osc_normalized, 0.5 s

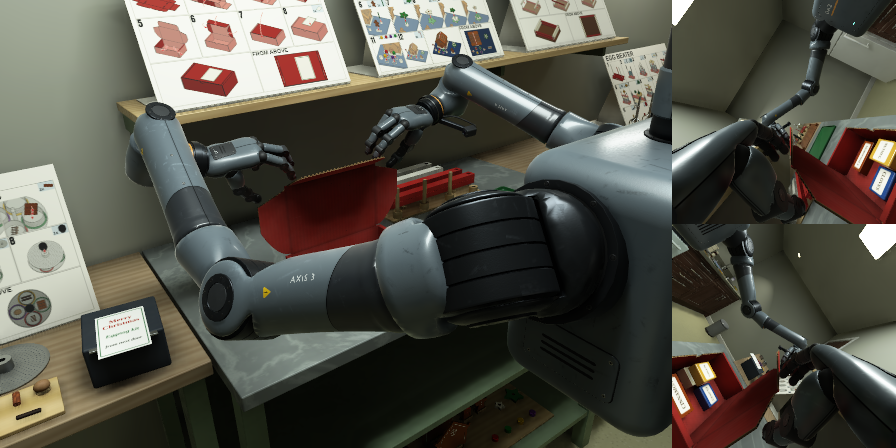R 650 -105 222, 20 63 -75, -31 77 56, 62, tips 17 7 123, 27 86 125, 6 86 125, -13 40 66. L 654 153 224, 21 -64 -73, 33 75 -57, 62, tips 17 -8 124, 27 -86 125, 6 -86 125, -13 -40 67. Base. Camera -172 525 555, 77 -47 -42, -54 -84 -5

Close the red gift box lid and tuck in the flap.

[-0.019, 0.032, -0.122, -0.105, -0.048, -0.065, -0.29, 0.000, 0.000, 0.000, 0.000, 0.000, 0.000, 0.000, 0.000, 0.000, 0.000, 0.000, 0.000, -0.044, -0.023, -0.123, 0.110, -0.042, 0.091, -0.29, 0.000, 0.000, 0.000, 0.000, 0.000, 0.000, 0.000, 0.000, 0.000, 0.000, 0.000, 0.000, 0.000, 0.000, 0.000]
